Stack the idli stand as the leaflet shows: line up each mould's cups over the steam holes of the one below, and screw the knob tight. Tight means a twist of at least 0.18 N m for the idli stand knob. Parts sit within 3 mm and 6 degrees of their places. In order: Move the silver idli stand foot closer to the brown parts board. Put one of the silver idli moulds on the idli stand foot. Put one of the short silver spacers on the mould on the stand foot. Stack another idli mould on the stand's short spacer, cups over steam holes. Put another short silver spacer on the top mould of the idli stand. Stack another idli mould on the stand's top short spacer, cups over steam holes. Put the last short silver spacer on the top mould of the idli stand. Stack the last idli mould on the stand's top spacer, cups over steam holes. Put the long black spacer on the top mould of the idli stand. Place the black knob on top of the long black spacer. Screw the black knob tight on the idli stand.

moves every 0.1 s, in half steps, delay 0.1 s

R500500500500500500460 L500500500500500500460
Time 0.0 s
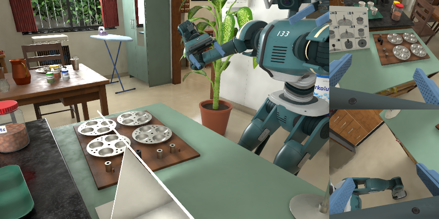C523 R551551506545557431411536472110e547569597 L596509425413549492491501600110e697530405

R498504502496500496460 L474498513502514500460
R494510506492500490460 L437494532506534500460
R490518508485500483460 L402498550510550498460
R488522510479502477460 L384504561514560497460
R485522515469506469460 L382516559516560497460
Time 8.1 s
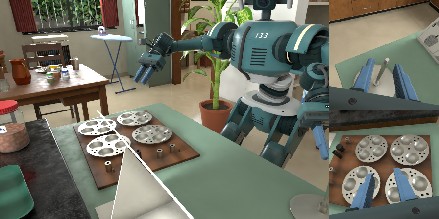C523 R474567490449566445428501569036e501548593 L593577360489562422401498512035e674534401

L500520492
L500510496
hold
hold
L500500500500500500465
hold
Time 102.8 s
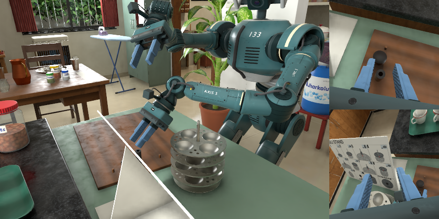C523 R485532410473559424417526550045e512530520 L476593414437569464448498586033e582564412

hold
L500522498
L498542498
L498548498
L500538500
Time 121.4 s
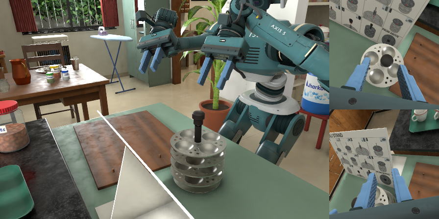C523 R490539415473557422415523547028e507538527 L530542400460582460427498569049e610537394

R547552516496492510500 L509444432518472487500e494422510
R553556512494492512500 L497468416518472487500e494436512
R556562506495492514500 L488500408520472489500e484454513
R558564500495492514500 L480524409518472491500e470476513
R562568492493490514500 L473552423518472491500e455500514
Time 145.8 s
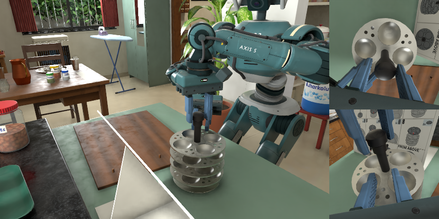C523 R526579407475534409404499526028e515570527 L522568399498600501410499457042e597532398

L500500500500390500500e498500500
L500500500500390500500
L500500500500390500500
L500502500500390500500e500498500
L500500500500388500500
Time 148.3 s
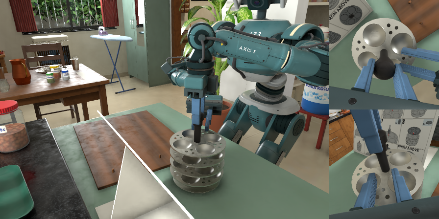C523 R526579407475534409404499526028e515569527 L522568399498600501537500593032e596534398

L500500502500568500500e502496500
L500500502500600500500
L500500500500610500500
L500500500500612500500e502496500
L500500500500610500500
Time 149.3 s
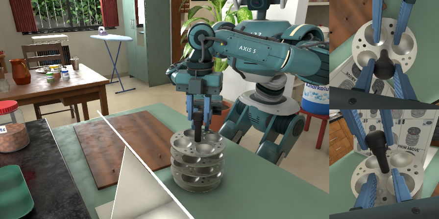C523 R526579407475534409404499526028e516569527 L522568399498600501589502454032e596533398

L500500500500612500500
L500500500500612500500
L500500500500610500500
L500500498500610500500e502494502
L500500498500610500500
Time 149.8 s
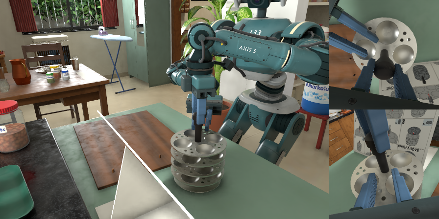C523 R526579407475534409404499526028e516569527 L522568399498600501507501400032e596533398

L500500498500610500500
L500502498500612500500
L500500500500612500500e500498500
L500500500500610500500
L500502500500610500500
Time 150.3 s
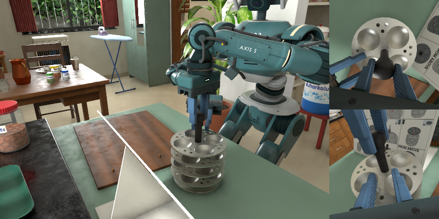C523 R526579407475534409404499526028e515570527 L522568399498600501418499443032e597533398

L498500500500612500500e502494500
L498502500500612500500
L498502500500610500500
L500502500500610500500
L500502502500612500500
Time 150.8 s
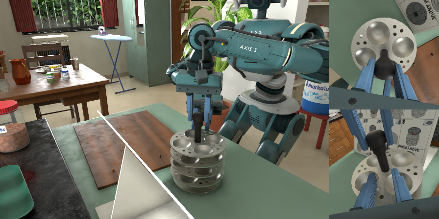C523 R526579407475534409404499526028e516569527 L522568399498600501408498540032e597532398

L500502502500612500500
L498502502500612500500e504494500
L498502502500586500500
L500502502500542500500
L500502500500512500500
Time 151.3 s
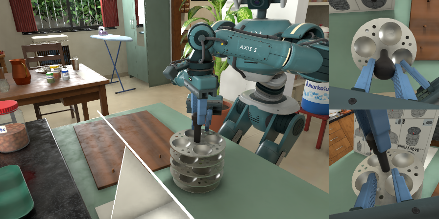C523 R526579407475534409404499526028e516569527 L522568399498600501480499598032e597531398

hold
hold
L500500500500498500514
L500500500500498500510
hold
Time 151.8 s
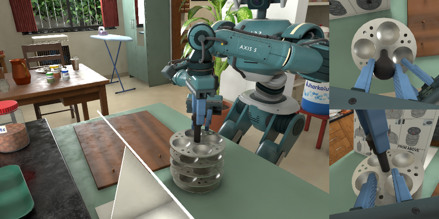C523 R526579407475534409404499526028e516569527 L522568399498600501486499599037e597532398

L500500500
L500500500500476500500
L500500500500434500500
L500500500500404500500
L500500500500396500500
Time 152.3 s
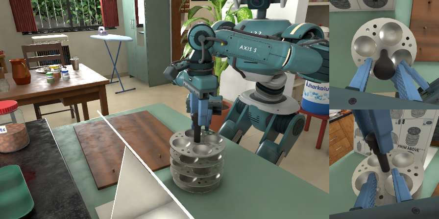C523 R526579407475534409404499526028e516569527 L522568399498600501464499593042e597532398

L500500500500394500500e502498500
L500500500500394500500
L500500500500394500500
L500500500500392500500
L500500500500392500500e500498500
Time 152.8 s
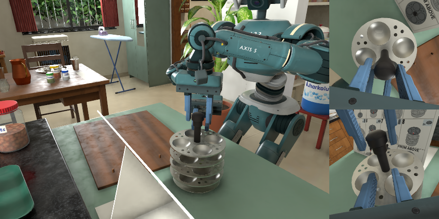C523 R526579407475534410404499526028e515569527 L522568399498600501403498522042e597532398

L500500500500394500500
L500500500500394500500
L500502500500394500500
L500500500500394500500e500496500
L500498500500392500500
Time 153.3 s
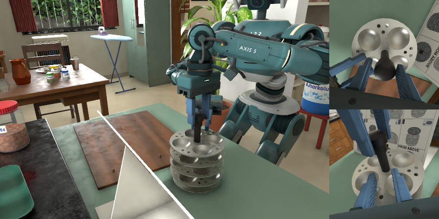C523 R526579407475534409404499526028e515569527 L522569399498600500428499431042e597533398

L500498500500392500500
L500502500502394500500
L500500500502394500500e502498500
L500500500500394500500
L500500500500392500500
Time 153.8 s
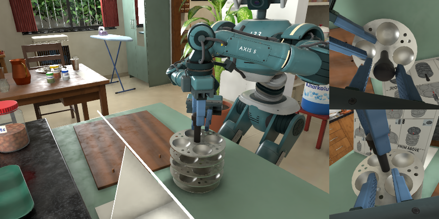C523 R526580407475534410404499526028e516569527 L522569399498600501519501402042e596533398

L500502500500394500500
L500500500500394500500
L500498500500394500500e502496500
L500500500500392500500
L500500500500392500500
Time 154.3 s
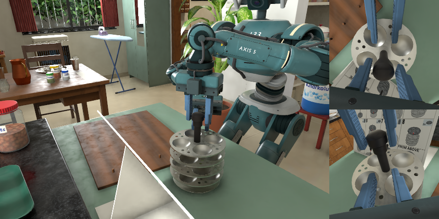C523 R526579407475534409404499526028e515569527 L522569399498600501592502461042e596533398

L500500500500394500500
L500500500500394500500e500500500
L500500500500394500500
L500500500500392500500
L500500500500410500500
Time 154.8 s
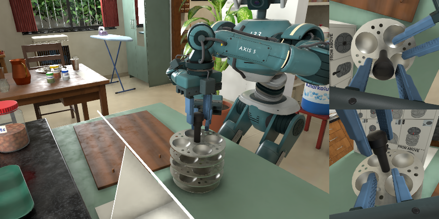C523 R526579407475534409404499526028e515569527 L522568399498600501583501556042e596533398

L500500500500442500500e502498500
L500500500500464500500
L500500500500472500500
L500500500500474500500
L500500500500474500500
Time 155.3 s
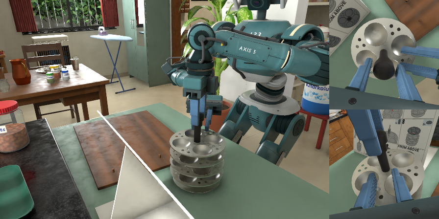C523 R526579407475534410404499526028e515569527 L522568399498600501541500591042e596534398

L500500502500474500500
Re502500500 L498498502498474500500e488540504
L500498500498482500500e484552509
L502504498500492500500
hold
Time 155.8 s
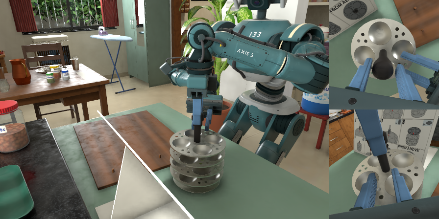C523 R526579407475534409404499526028e516569527 L522568399498600500520500598042e594540399

L500500500500500500460
L498500500500500500460
L500500500500500500460
hold
L500500502500504500500
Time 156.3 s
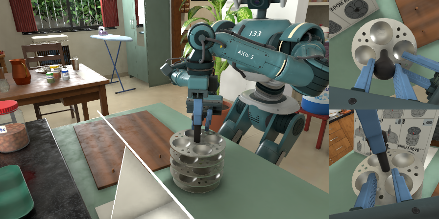C523 R526579407475534409404499526028e516569527 L522569399498600500519500598032e594540399

R495502486e500500500 L500500502500538500500e508478496
R493506470500498500500 L500500502500580500500e512464492
R490510460 L502500498500604500500
R490510460 L502500498500610500500
R493510474 L502502498500610500500e502496498
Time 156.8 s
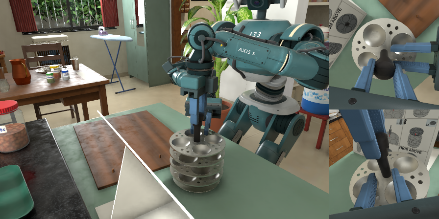C523 R524581401476534409403499526028e518568523 L522568399498600501563501577032e596536398

R500512490 L500502498500610500500
R502516500 L500502500500610500500
R500516500 L500502500498610500500
R496520500e500506502 L502502500498612500500e502494500
R496526502e504512502 L502502498500612500500
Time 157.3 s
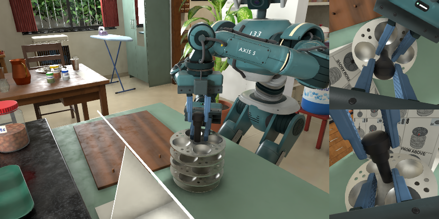C523 R524583398476533409403499525028e520568521 L522569399498600501599502487032e596536398

R496528502 L502502498500610498500
L502502498498610498500
L502502498498612500500
L502502498500612498500
L504502498500610498500e502494500
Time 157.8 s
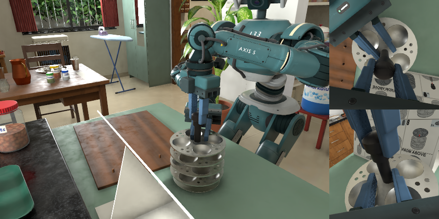C523 R524583398476531408403499525028e521569521 L522569399497600501539502408032e596535398

L504502498498610498500
L504502496498610498500
L504502496498610500500
L502502496498610500500e506496498
L502502496498610500500
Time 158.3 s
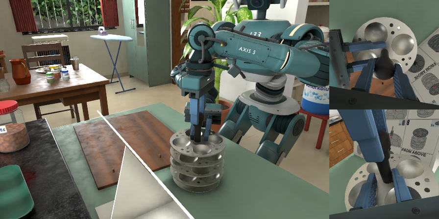C523 R524583398476531408403499525028e521570521 L522569400498600501442500418032e596534398

L502502496498606500500
L502502496498600500500
L502502496498592500500
L502502494498584500500
L502502494498576500500e506494500
